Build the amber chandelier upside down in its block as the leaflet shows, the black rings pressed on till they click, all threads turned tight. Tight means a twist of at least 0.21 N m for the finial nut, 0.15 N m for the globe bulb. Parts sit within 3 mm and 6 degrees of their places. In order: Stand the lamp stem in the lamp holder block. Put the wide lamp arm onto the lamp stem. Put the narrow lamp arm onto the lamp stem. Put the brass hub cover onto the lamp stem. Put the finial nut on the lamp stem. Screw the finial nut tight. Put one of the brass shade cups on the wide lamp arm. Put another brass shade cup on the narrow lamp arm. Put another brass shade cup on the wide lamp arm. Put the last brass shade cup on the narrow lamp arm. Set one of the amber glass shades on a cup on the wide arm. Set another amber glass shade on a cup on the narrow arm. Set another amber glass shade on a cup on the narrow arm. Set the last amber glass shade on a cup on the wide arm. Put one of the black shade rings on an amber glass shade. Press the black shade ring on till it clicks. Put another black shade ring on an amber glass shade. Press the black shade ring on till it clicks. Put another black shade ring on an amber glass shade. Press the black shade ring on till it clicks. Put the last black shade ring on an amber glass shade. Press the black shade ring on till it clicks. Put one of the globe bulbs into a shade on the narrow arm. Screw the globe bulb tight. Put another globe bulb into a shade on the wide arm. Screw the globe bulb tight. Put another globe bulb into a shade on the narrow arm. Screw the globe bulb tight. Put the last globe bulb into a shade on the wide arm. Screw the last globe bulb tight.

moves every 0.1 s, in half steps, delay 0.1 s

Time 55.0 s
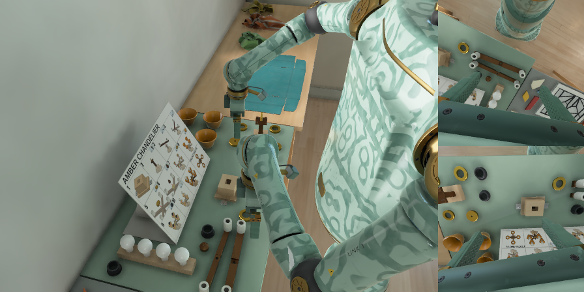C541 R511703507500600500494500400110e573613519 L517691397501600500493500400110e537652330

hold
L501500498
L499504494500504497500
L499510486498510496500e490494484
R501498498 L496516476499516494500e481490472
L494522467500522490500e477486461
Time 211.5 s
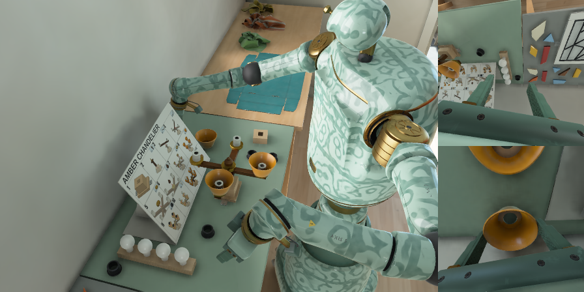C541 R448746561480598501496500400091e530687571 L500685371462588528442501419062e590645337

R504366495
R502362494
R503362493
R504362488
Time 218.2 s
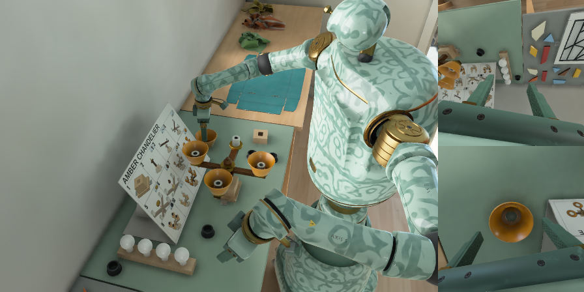C541 R480745553500600500495500400110e544686587 L500685371462588528442501419062e590645337

hold
R500498500
R500502500
R500514500
R501526498
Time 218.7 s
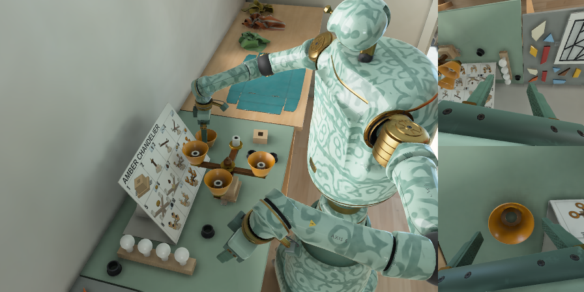C541 R480746553500600500495500400110e544687587 L500685371462588528442501419062e590645337

R501530498
R501526498
R500516500
R500508500
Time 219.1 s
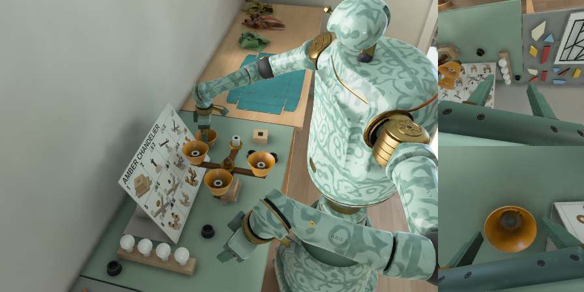C541 R480751553500600500495500400110e545690585 L500685371462588528442501419062e590645337

hold
hold
R500498500500502500460
R500498500500502500460
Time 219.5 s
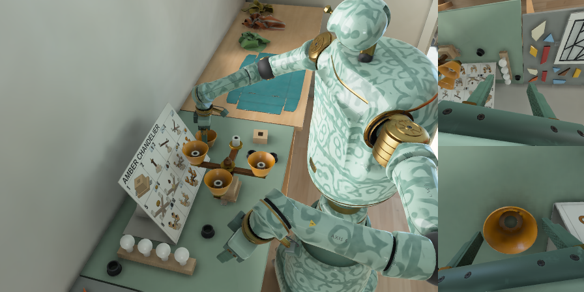C541 R480752553500600500495500400110e545690585 L500685371462588528442501419062e590645337

R500500500500500500460
R500500500500500500490
R502500501500500500490
R502500501500500500490
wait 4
R503470497
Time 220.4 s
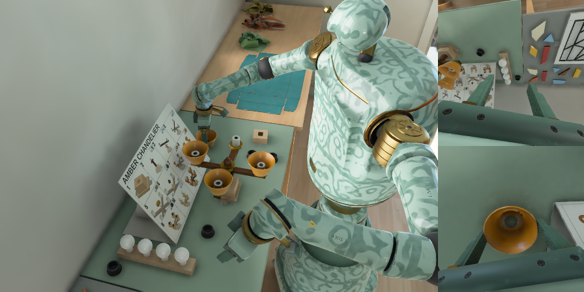C541 R480752553500600500494500400092e545690585 L500685371462588528442501419062e590645337

R506438492
R515408481
R528394466
R539392449
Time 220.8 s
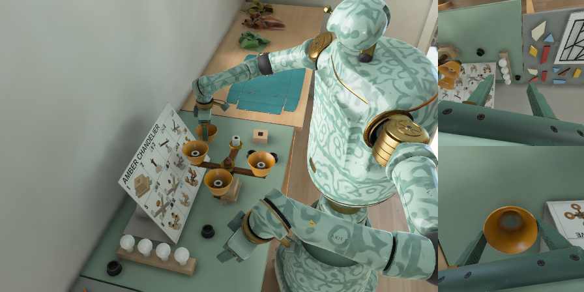C541 R482741551499600500495500400092e544685588 L500685372462588528442501419062e590645337

R549398434
R555404426498500499500e476462501
R558410426
R556420427
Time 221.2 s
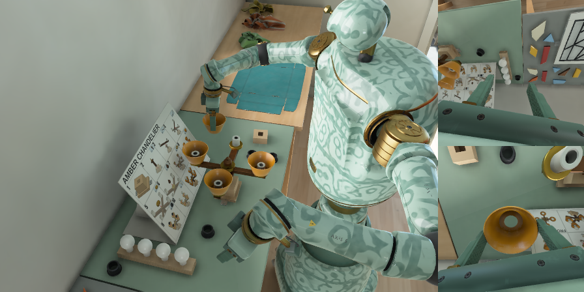C541 R491719538499600500495500400092e541676590 L500685371462588528442501419062e590645337

R554432428
R555458426
R556484427
R545508441e475512467
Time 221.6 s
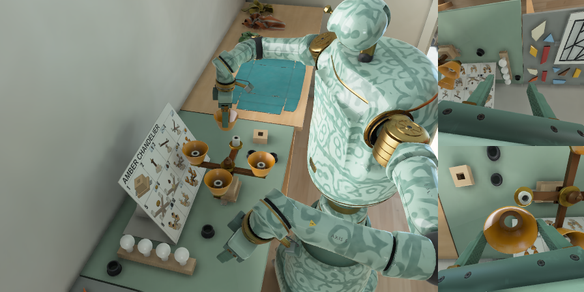C541 R502706523499600500495500400092e533668587 L500685371462588528442501419062e590645337

R529518461
R515516481
hold
hold
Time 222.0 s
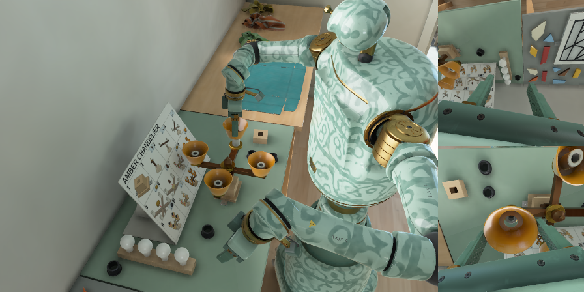C541 R509709514499600500495500400092e529671582 L500685371462588528442501419062e590645337

hold
R501500498
R504504498
R504508498
